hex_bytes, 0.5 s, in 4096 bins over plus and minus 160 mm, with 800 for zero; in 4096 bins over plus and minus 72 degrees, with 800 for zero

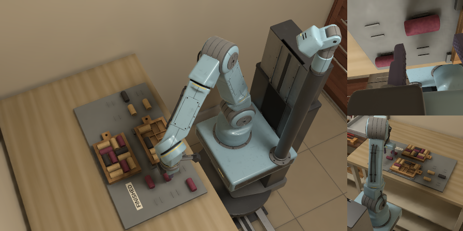R -8 1336 656, -1 100 1, -45 -1 89, 57. Camera 1408, 0 83 56, 100 0 0

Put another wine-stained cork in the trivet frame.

82C7EA99F80C80380CC3A
